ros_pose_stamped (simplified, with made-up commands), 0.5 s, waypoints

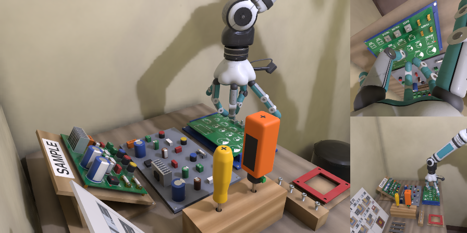R 633 -94 90, 0 0 -100, 85 53 0, 17, tips 0 -17 147, 113 -37 129, 10 13 146, -10 13 146, -113 -37 129. Base. Camera 907 538 420, -16 -88 -45, -98 19 -3
pose: {position: {x: 0.6333, y: -0.0936, z: 0.0897}, orientation: {x: 0.483, y: 0.875, z: 0.000, w: 0.000}}
gripper: {position: 0.0166}
thumb: {thumb_x: 0.0000, thumb_y: -0.0166, thumb_z: 0.1465}
index: {index_x: 0.1129, index_y: -0.0367, index_z: 0.1289}
middle: {middle_x: 0.0100, middle_y: 0.0127, middle_z: 0.1463}
ring: {ring_x: -0.0100, ring_y: 0.0127, ring_z: 0.1463}
little: {little_x: -0.1128, little_y: -0.0367, little_z: 0.1289}
base: {forward: 0.0000, left: 0.0000, turn_left: 0.000}

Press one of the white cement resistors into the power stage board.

pose: {position: {x: 0.6320, y: -0.0932, z: 0.0902}, orientation: {x: 0.483, y: 0.875, z: 0.000, w: 0.001}}
gripper: {position: 0.0179}
thumb: {thumb_x: 0.0000, thumb_y: -0.0169, thumb_z: 0.1467}
index: {index_x: 0.1125, index_y: -0.0369, index_z: 0.1286}
middle: {middle_x: 0.0103, middle_y: 0.0133, middle_z: 0.1466}
ring: {ring_x: -0.0103, ring_y: 0.0133, ring_z: 0.1466}
little: {little_x: -0.1124, little_y: -0.0369, little_z: 0.1286}
base: {forward: 0.0345, left: -0.0193, turn_left: 0.000}
